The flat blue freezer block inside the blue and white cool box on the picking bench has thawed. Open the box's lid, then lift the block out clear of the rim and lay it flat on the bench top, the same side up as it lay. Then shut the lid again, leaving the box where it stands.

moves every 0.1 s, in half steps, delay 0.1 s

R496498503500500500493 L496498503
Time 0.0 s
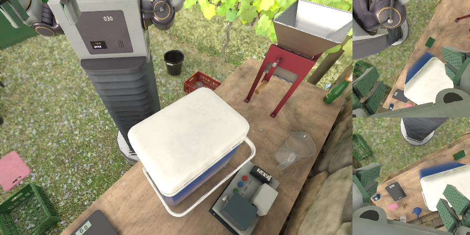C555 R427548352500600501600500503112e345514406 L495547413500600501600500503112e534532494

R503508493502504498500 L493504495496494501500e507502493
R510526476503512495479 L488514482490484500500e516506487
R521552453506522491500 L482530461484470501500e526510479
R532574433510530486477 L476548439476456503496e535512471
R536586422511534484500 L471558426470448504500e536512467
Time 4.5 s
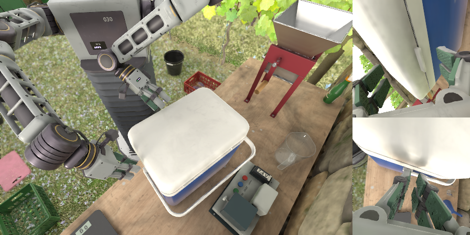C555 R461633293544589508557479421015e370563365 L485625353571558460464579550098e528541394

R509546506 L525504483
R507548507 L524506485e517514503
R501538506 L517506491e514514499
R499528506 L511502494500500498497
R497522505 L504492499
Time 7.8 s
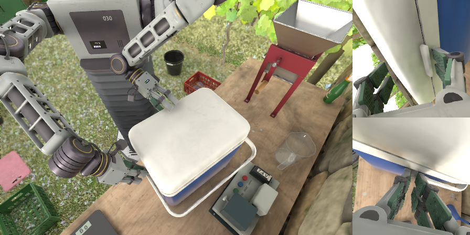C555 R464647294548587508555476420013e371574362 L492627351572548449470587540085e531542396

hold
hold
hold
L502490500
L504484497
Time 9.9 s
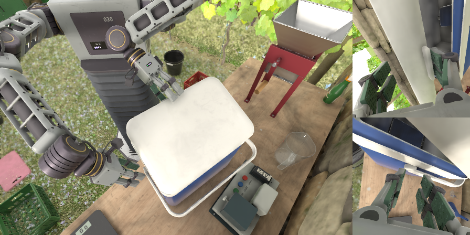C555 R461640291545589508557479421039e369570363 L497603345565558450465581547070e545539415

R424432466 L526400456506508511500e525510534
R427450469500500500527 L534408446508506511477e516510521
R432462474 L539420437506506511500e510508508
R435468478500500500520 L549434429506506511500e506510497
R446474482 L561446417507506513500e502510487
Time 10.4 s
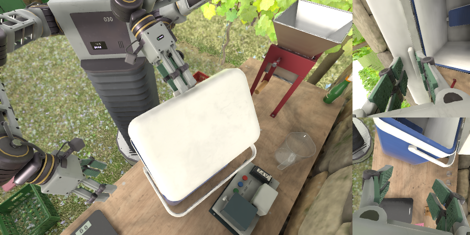C555 R443624282544589508557479421080e362565363 L506579332554569451459572556028e552542424

R459480486 L570458407507506513500e495508476
R478490494 L572474400507506513500e490506467
L572484400506506511503e484504458
L563492413504506509500e481506455
L553498425504504509500e479506453
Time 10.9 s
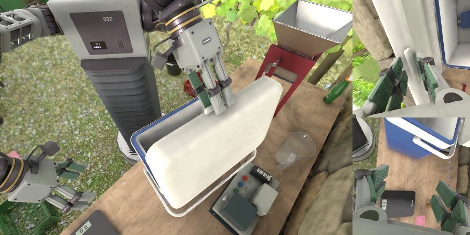C555 R434620279544589508557479421091e360565363 L525570307542579455453561564029e550544418

L540504441502504508500
L532506453501502506500
L523508463501502504500
L519506470501502504511
L512502479
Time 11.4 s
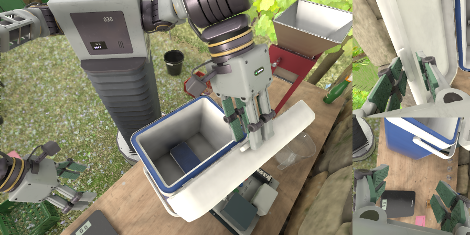C555 R434620279544589508557479421091e359564363 L537571291534583457451555567031e547545410

L504490491500500502522
L490468510500496502500
L479450527501492504513
L472462536502482508500e484488493
L473488538502470512510e488496488
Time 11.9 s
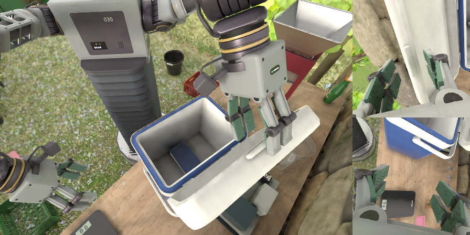C555 R434620279544589509557479421091e359564363 L538566290532585458447553566063e544543409

L469532541503454518500
L466562547505444524511
L464582554505438526500
L462584556503436528511
L460586559503432528500e506508499
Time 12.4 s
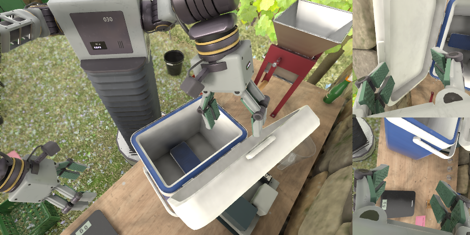C555 R434620279544589509557479421091e359565363 L530576301532591474416540538082e544543409

L461586561505432527511e506508501
L459586561506432529500e513516502
L458586559504432530500e521526502
L460584557504434530508e525532505
L462582554505436527500e526534509
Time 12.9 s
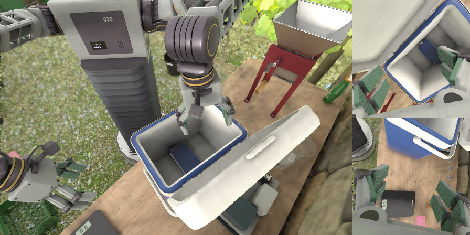C555 R434620279544589508557479421091e359564363 L519600316517598493403515480101e549547412

L466568545505446524505
L474546534503462518500
L483522520502478510500
L492506510
hold
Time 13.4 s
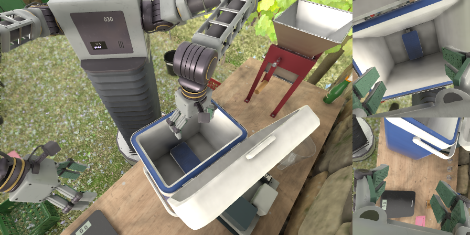C555 R434620279544589508557479421091e359565363 L512616326501600500419501441112e555554416

L498496502
hold
hold
hold
L495494505
R497496507
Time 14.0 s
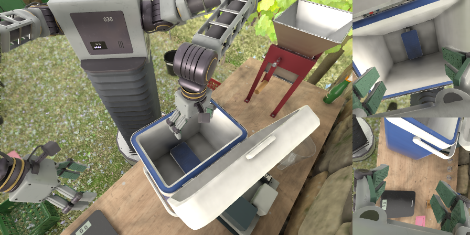C555 R434620279544589509557479421091e359565363 L512616326500600500419500441112e556554416

hold
hold
hold
L497522505
L493550507
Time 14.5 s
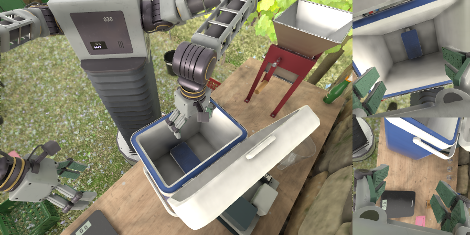C555 R434620279544589508557479421091e359564363 L511616326500600500419500441112e556554416

L492582512e505526485
L490606512e504530481
L490620510498500502500e501532475
L489622508e496530470
L491624508e485514462
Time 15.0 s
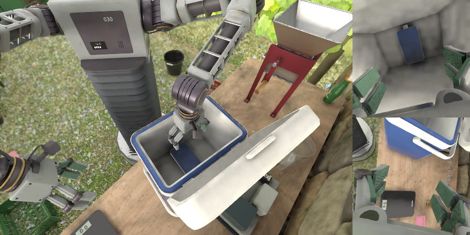C555 R434620279544589508557479421091e359564363 L510643328500600500420500441112e557560413

L495624507e475506454
L497618505e467502447
L499614504e469514447
L498586502
R497498505 L500556502
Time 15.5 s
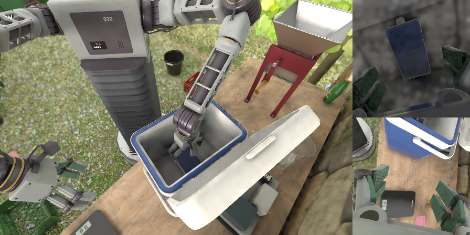C555 R434620279544589508557479421091e359564363 L509676328500600501419500441112e552563403

L498524502
L499506504
hold
hold
hold
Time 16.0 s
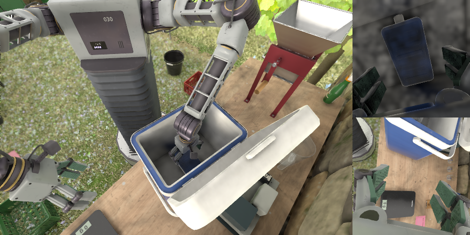C555 R434620279544589508557479421091e359564363 L509681328500600500419500441112e550565400

hold
L498496500
hold
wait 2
L498514500
L500532500500502500500
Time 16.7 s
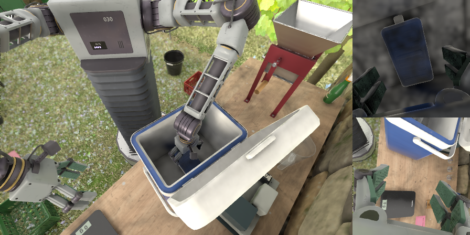C555 R434620279544589508557479421091e359564363 L509682328500600500419500441112e550565400

L500546502500504500500
L500550502500504500500
L500546502
L498538502
L498528502e481510477
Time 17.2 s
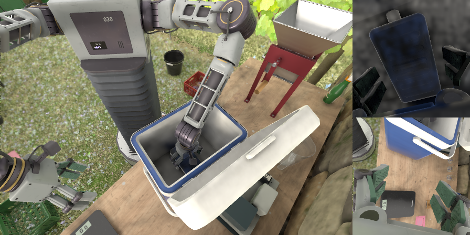C555 R434620279544589508557479421091e359564363 L510695327500600500418500443112e547570394

L498518502500500500466e479504478
L496506503e485502485
hold
L498496502
hold
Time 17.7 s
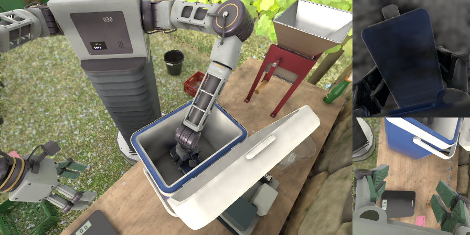C555 R434620279544589508557479421091e359564363 L510699328500600501418500443092e544571391

hold
L498492502
L498474502
L498448500
L498414500
L498390502500500498500
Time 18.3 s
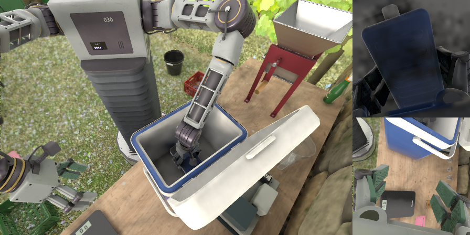C555 R435620279544589509557479421091e359564363 L510692327500600500418500443092e545568393

L499376504e518460541
L498372502
L498374502
L498374500
L498372500e504470532
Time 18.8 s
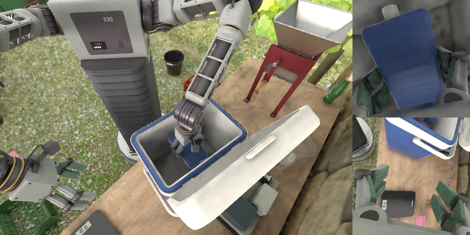C555 R434620279544589508557479421091e359564363 L510661328500600500418500443092e550556406

L498372500e503474528
L501372504e501474526
L502378510e499474529
L509404527500498498500e506486533
L518432539
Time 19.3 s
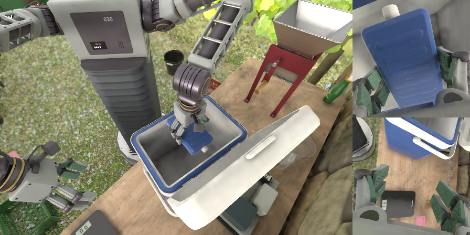C555 R434620279544589509557479421091e359564363 L510630329500600500418499443092e553549417

L521460545
L520478541
L511490526
hold
hold
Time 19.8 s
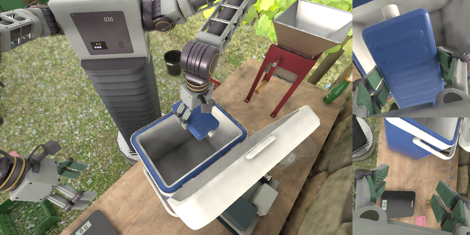C555 R435620279544589508557479421091e359565363 L515623338500600500418500443092e558550428

hold
hold
hold
L499492506
L500492508
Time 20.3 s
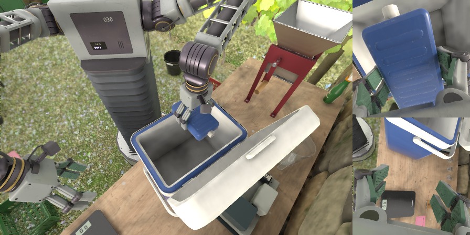C555 R434620279544589508557479421091e359564363 L515623337500600500418500443092e558550427

hold
hold
hold
L509494525
L521492547
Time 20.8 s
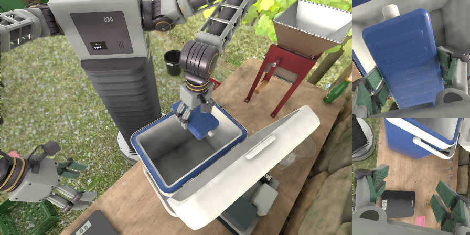C555 R434620279544589509557479421091e359565363 L515623338500600500418500443092e558550428

L530492559
L533490563e533556547
L530492561502498500500e533570545
L527492558
L522494549
